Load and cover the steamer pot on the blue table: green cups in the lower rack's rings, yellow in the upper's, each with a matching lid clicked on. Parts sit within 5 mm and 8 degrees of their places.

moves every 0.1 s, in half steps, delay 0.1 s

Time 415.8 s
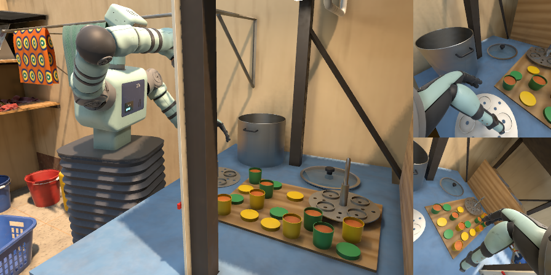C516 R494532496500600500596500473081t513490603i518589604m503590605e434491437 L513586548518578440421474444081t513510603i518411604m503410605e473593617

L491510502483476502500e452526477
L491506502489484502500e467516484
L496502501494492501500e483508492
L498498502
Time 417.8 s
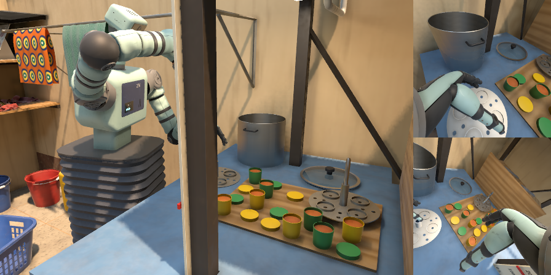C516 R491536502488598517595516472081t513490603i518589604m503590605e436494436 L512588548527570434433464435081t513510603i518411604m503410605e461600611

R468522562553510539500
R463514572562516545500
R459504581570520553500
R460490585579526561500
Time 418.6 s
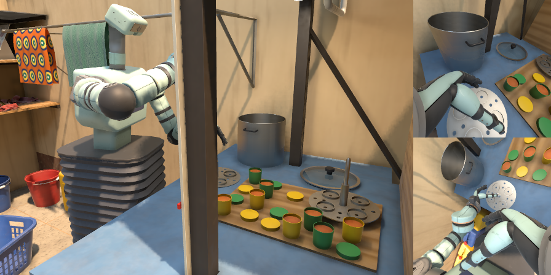C516 R476531537464503593537592511081t513490603i518589604m503590605e444525433 L512588548527570434433464435081t513510603i518411604m503410605e460600611

R514420509598542620500
R536426469601538633500
R555444428605530643500e431648523
R570476391612522648500e412650534
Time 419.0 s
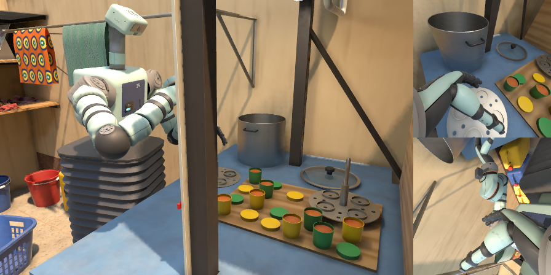C516 R484513534528432568469561573081t513490603i518589604m503590605e438552434 L512588548527570433433464435081t513510603i518411604m503410605e460600611

R574516361622514648500
R565560340630510642500
R544602330638508636500
R515636331643512622500e358588575
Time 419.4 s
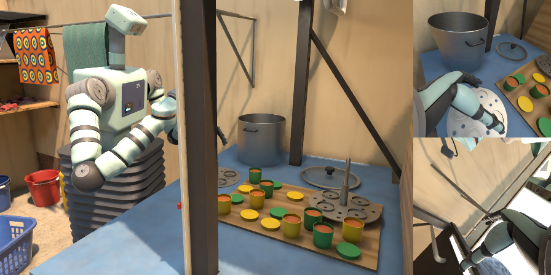C516 R501521500596473510475440576081t513490603i518589604m503590605e416579441 L512588548527570433433464435081t513510603i518411604m503410605e460600611

R482662336644522608500e352568582
R444676338637536592500e350548591
R405678337618550578500e355530599
R365672334591564570500e364510605
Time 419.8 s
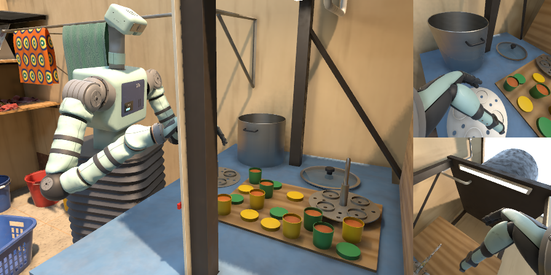C516 R494559463589545504545412483081t513490603i518589604m503590605e384593457 L512588548527569433433464435081t513510603i518411604m503410605e461599611

R323662337566570564500e373492611
R287642354546570562500e387478612
R260616380532566560500e402468609
R251588413522558556500e418458602
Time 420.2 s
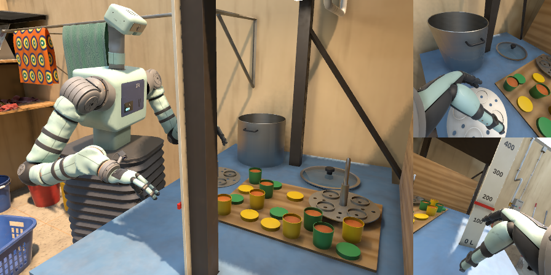C516 R452594430559581496552459425081t513490603i518589604m503590605e354591479 L512588548527570434433464435081t513510603i518411604m503410605e461599611

R254558445519550551500e431452595
R266530472518544547500e446450586
R286510493515540542500e456450576
R312494507512534538500e465452566
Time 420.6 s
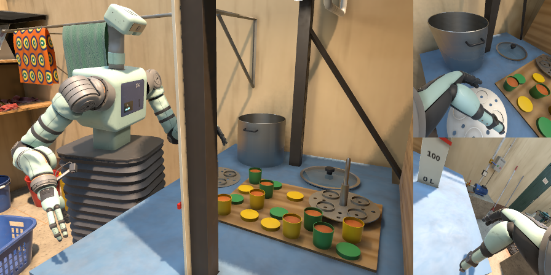C516 R400606419525597495531487406081t513490603i518589604m503590605e338580499 L512588548527569434433464435081t513510603i518411604m503410605e461599611

R343482516509528531500e474456554
R375478519507522524500e482464543
R406480518506516520500e487470530
R440484513505510513500e492480519
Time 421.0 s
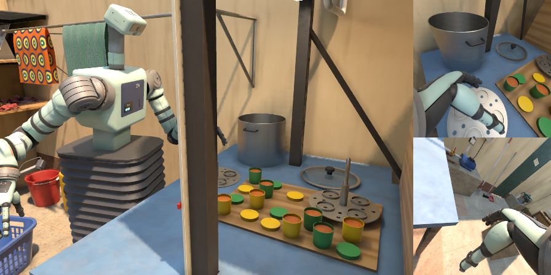C516 R367603423505600499514498401081t513490603i518589604m503590605e332570512 L511588548527570434433464435081t513510603i518411604m503410605e461600611

R470488508503506507500
hold
R500498502500500502500
hold
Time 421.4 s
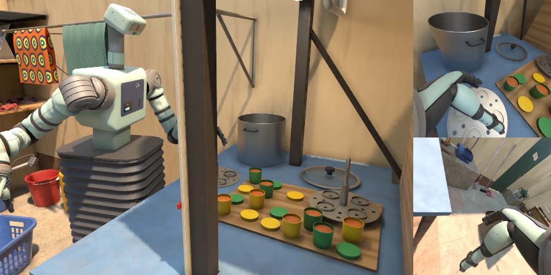C516 R361602424501600500510500400081t513490603i518589604m503590605e331567515 L512588548527570434433464435081t513510603i518411604m503410605e461599611

hold
hold
R500496500
R500494502
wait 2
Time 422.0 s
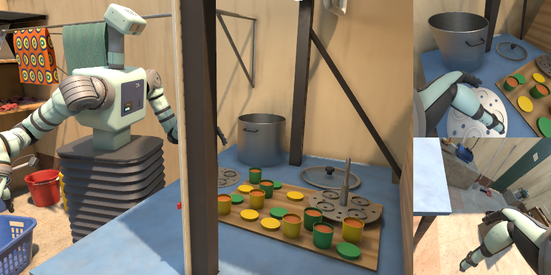C516 R361601424500600500510500401081t513490603i518589604m503590605e331567515 L512588548527569434433464435081t513510603i518411604m503410605e461599611

hold
B500500504
B499499511
B498499520
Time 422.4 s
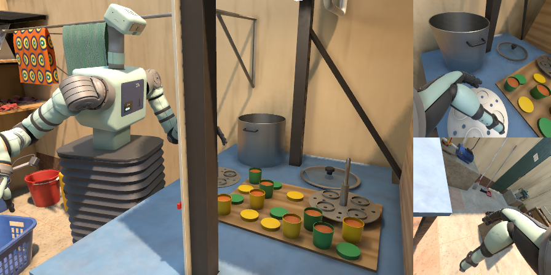C516 R362601424500600500511500401081t513490603i518589604m503590605e331567514 L512588549528569434434464434081t513510603i518411604m503410605e461599612

L498496500 B497499530
B496498539
R500496502 B496497547
B495497554
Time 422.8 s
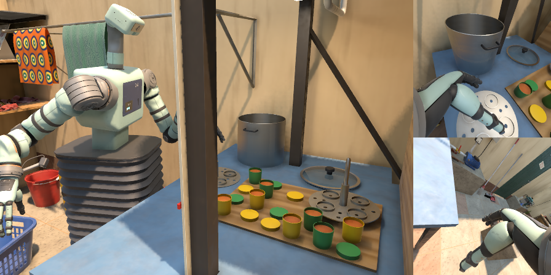C516 R374601420500600500521500402081t513490603i518589604m503590605e334567508 L510588560535569437441464428081t513510603i518411604m503410605e454599616

B494496561
B494496567
B494496572
B493496576
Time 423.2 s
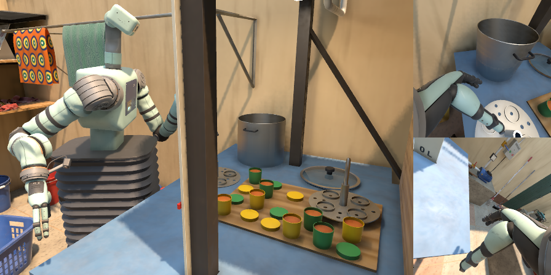C516 R398601416500600500539500408081t513490603i518589604m503590605e341567495 L505588579546569445456464418081t513510603i518411604m503410605e440599624

B493495579
B493495579
B492495580
B492495580
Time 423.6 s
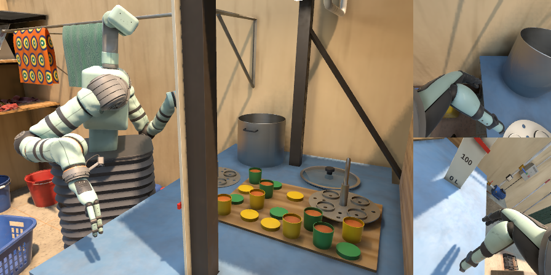C516 R429601418500600500560500420081t513490603i518589604m503590605e354567482 L493588602558569457477464410081t513510603i518411604m503410605e420599630

B493496578
B494496575
B494496571
B494496566
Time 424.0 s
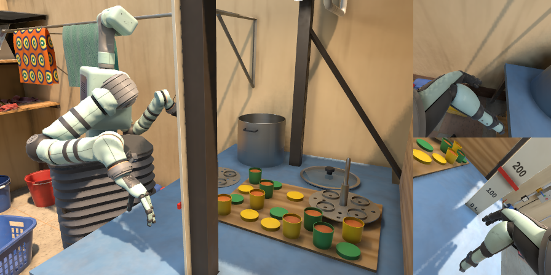C516 R457601428500600500577500437081t513490603i518589604m503590605e370567471 L477588621566569472498464407081t513510603i518411604m503410605e399599631

B494496560
B495497552
B496498545
B496498537
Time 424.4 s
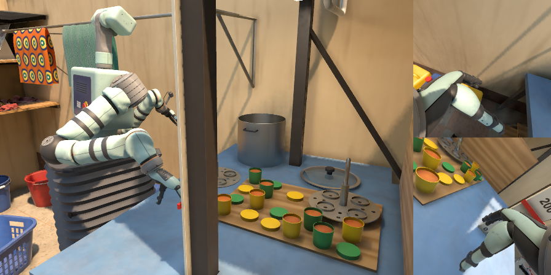C516 R476601438500600500587500451081t513490603i518589604m503590605e384567466 L462588632570569484515464408081t513510603i518411604m503410605e382599628

B497498528
B499499519
B499500510
B503497508
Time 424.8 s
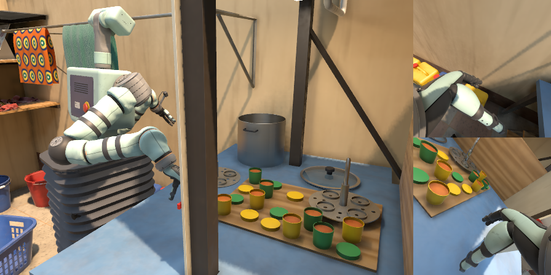C516 R484601444500600500591500458081t513490603i518589604m503590605e391567464 L455588636571569490522464409081t513510603i518411604m503410605e375599625

L498498502 B514490519
B526481537
B535474551
B540471557
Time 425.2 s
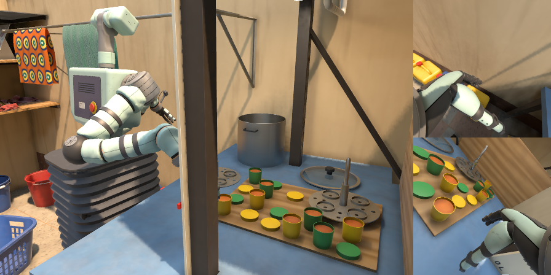C516 R501601453501600500594499466081t513490603i518589604m503590605e403567465 L455587643572569496529464411081t513510603i518411604m503410605e377599625

B540472557
B535476550
B525482536
B512491518
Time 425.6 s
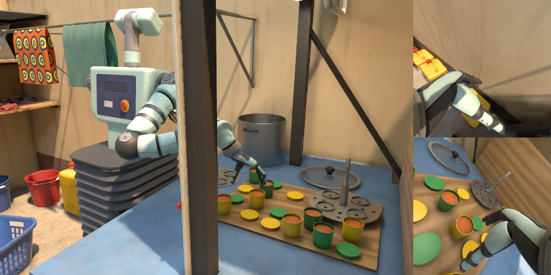C516 R536602477499600500598501481081t513490603i518589604m503590605e437567472 L461588656571570507543464417081t513510603i518411604m503410605e384599626

hold
hold
hold
hold
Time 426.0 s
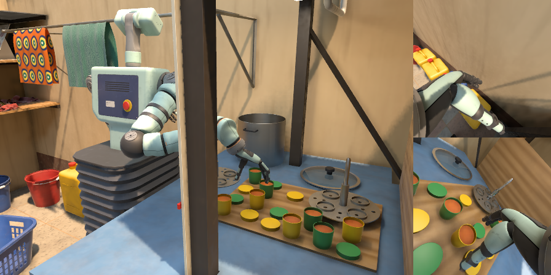C516 R537601479500600500598500483081t513490603i518589604m503590605e442567475 L459587657572569508544464418081t513510603i518411604m503410605e385599625

hold
hold
hold
hold
